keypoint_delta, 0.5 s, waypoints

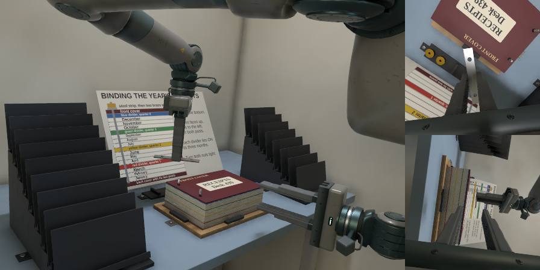R 170 289 736, -83 1 56, -1 -100 1, 40. L -45 260 901, -1 100 0, -5 0 -100, 17. Base. Camera 383, 2 21 98, 100 -10 0

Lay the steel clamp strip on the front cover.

R500500500500500500500500500 L552504430488500522511500479 B500500500
